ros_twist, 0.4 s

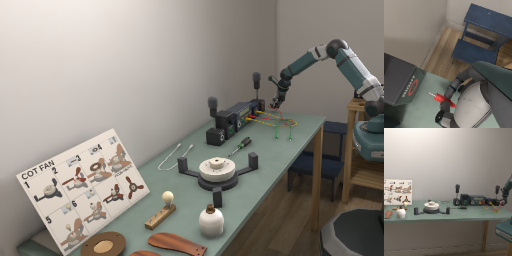R 558 -383 31, 55 32 -77, -34 -76 -56, 0, tips 19 34 107, 20 55 108, 7 45 62. Base. Camera 463 1680 746, 27 -89 -37, -96 -25 -10

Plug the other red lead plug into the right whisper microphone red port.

twist: {linear: {x: 0.054, y: -0.013, z: -0.001}, angular: {x: 0.00, y: 0.00, z: 0.03}}
gripper: {position: 0.001}
thumb: {thumb_x: 0.000, thumb_y: 0.000, thumb_z: 0.000}
index: {index_x: 0.000, index_y: 0.000, index_z: 0.000}
middle: {middle_x: 0.000, middle_y: 0.000, middle_z: 0.000}
cmd_vel: {linear: {x: 0.000, y: 0.000}, angular: {z: 0.000}}
